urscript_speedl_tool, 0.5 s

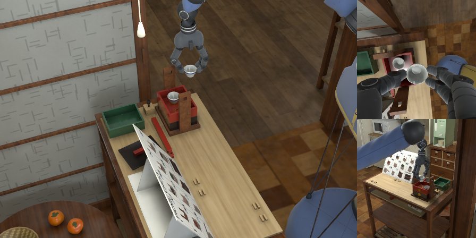R 33 1237 1555, 4 100 0, 98 -4 17, 44, tips 0 -34 176, 15 33 178, -15 32 178. Base. Camera 1478, -1 70 71, 100 1 0

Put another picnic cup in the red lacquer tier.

speedl(in_tool([-0.138, -0.101, -0.063, 0.00, 0.03, -0.35]), a=5)
rq_move(206)
set_thumb([0.000, 0.000, 0.000])
set_index([0.000, 0.000, 0.000])
set_middle([0.000, 0.000, 0.000])
set_base([0.000, 0.000, -0.002])
